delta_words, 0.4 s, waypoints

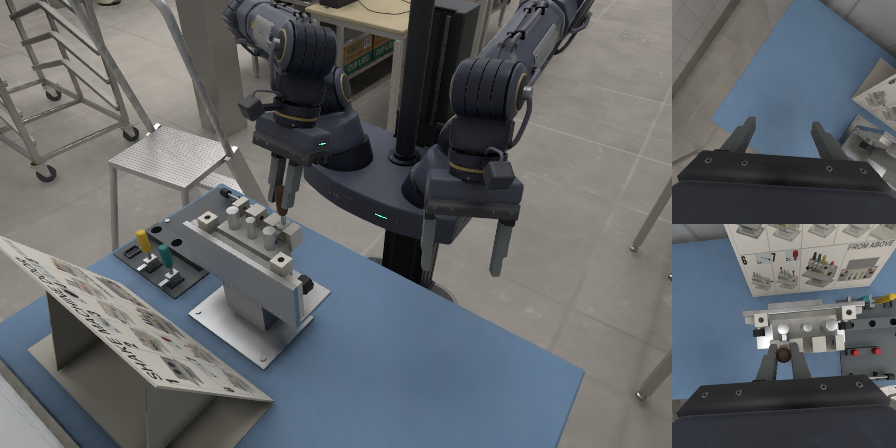R -85 448 577, -20 94 -27, -80 0 60, 18. L 168 444 430, -4 94 -34, -99 0 12, 80. Base. Camera 710, 0 66 75, 100 0 0

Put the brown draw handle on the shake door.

R down 1 near 1 tipaway 0 open 15 L away 1 tipaway 0 B500499500
